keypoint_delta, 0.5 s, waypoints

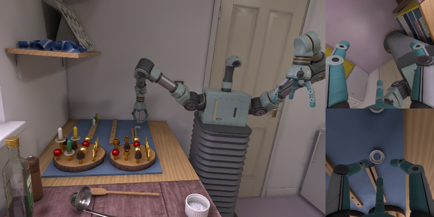R -133 491 1381, 0 100 0, 83 0 -56, 56, tips 0 -36 146, 31 18 147, -31 18 147. L 586 150 859, 0 100 0, -100 0 1, 142, tips 0 82 147, 71 -41 147, -71 -41 147. Base. Camera 568, 2 27 96, 100 -8 0

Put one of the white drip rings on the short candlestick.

R500514501496500502504500497t500501500i500500500m500500500 L500500500 B500500500
